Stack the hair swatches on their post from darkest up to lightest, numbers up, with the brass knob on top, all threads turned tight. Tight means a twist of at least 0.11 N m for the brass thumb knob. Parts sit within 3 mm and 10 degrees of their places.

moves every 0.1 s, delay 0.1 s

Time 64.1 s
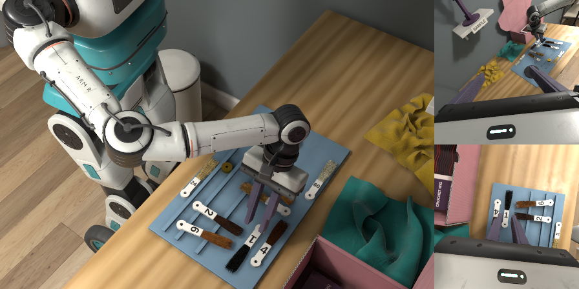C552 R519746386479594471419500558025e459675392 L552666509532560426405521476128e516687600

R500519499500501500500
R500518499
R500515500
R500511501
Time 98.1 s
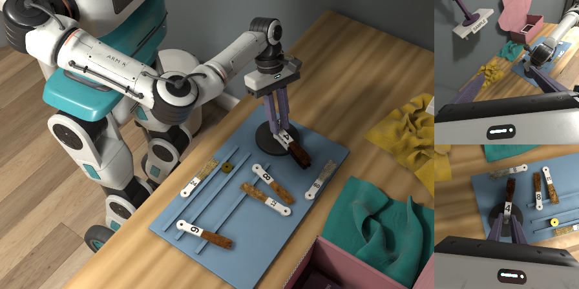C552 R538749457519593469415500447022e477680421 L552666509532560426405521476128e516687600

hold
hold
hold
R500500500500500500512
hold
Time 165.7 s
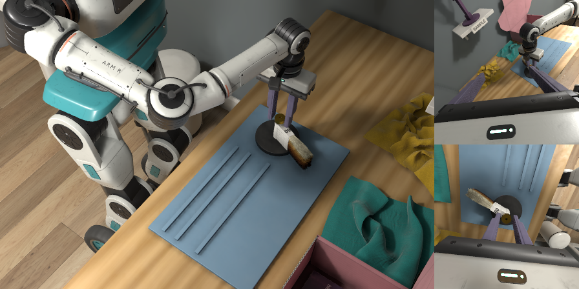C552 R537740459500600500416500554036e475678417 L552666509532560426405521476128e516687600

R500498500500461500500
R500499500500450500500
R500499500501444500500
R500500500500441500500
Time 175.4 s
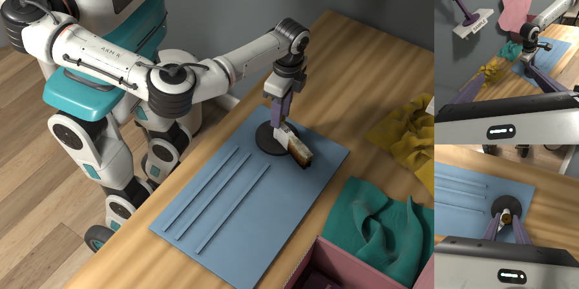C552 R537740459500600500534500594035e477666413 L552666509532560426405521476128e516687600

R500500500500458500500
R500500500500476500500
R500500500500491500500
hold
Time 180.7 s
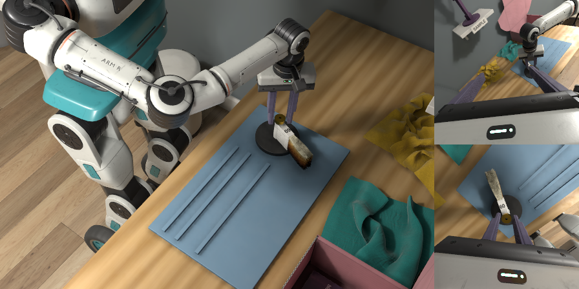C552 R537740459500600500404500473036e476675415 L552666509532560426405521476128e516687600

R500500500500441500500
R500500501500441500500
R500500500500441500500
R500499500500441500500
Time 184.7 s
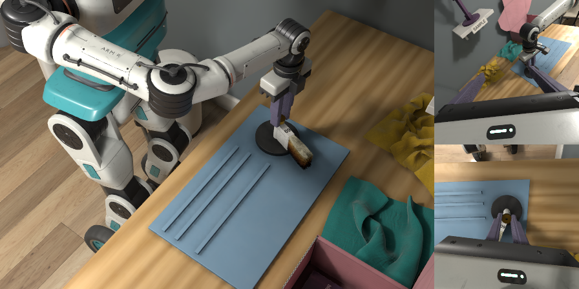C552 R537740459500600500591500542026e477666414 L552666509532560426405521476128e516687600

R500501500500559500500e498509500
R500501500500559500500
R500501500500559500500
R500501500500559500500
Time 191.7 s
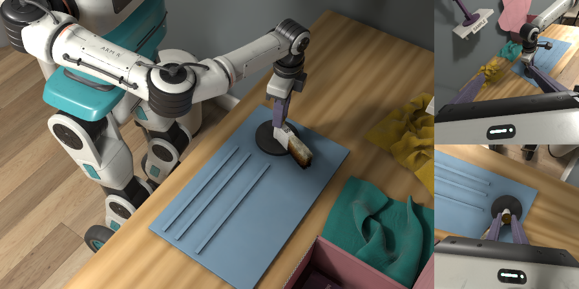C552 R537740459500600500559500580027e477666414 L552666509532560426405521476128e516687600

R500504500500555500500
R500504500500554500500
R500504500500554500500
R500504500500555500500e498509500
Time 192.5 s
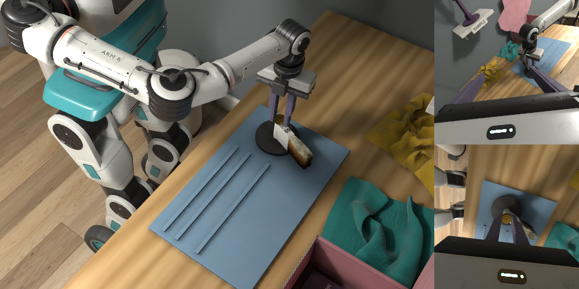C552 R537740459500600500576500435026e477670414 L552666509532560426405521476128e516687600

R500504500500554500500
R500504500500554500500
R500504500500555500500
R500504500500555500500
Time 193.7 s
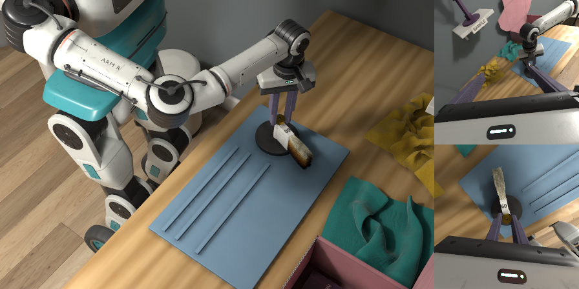C552 R537740458500600500400500499026e476677416 L552666509532560426405521476128e516687600

R500504500500531500500
R500504500500523500500
R500504500500516500500
R500504500500511500500
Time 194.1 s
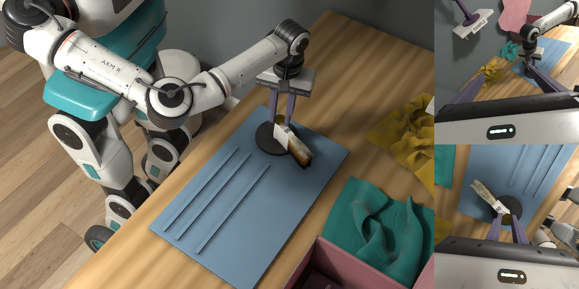C552 R537740458500600500408500540027e475678416 L552666509532560426405521476128e516687600

R500504500500507501500
hold
hold
R500504500500501500517
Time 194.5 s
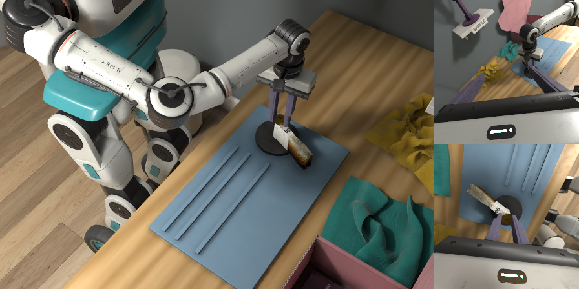C552 R537741459500600500412500547027e475678417 L552666509532560426405521476128e516687600

hold
hold
hold
R500499500
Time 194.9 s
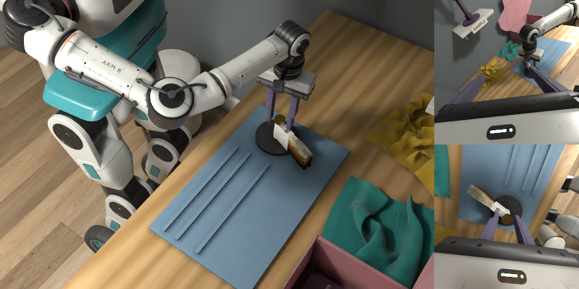C552 R537741459500600500412500547044e475679417 L552666509532560426405521476128e516687600

R500490500
R499477500501500499500
R497465497503500497500
R495459492506500496500
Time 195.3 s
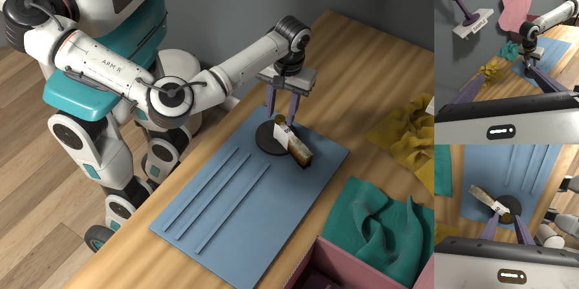C552 R537732458502600501412501547044e475676414 L552666510532560426405521476128e516687600

R490462487508499495500
R486469483508500494500
R488480486506500495500
R492489491503500498500
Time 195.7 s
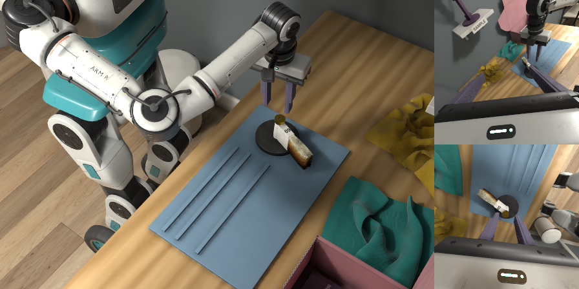C552 R532719453510599511412503548044e467674401 L552666509532560426405521476128e516687600

R497496496501500500500
R499499499
hold
R500500500500500500500
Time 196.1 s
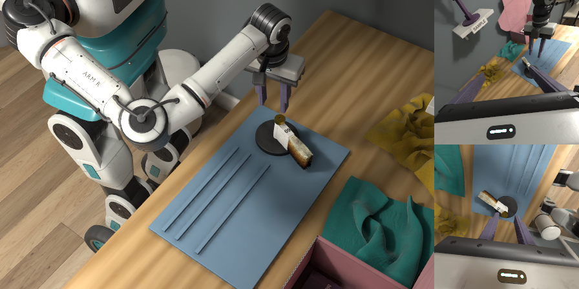C552 R531718451511599513412504547044e466674399 L552666509532560426405521476128e516687600

hold
hold
hold
hold
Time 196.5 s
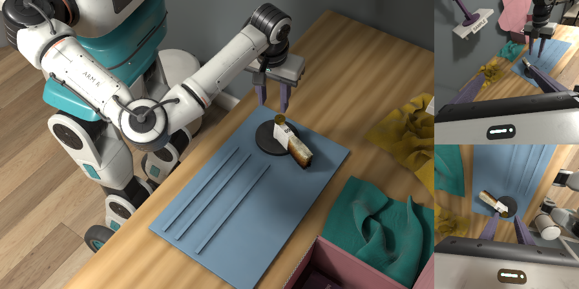C552 R531718451511598513412504547044e466674399 L552666509532560426405521476128e516687600

hold
hold
hold
hold
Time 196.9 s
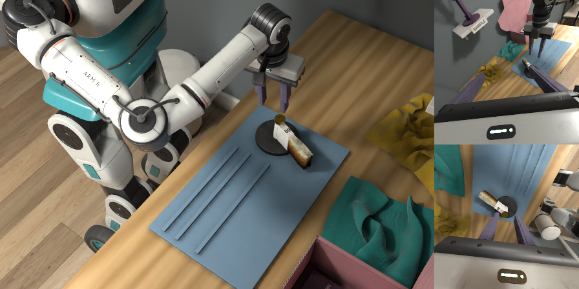C552 R531718451511598513412504547044e466674399 L552666509532560426405521476128e516687600

done
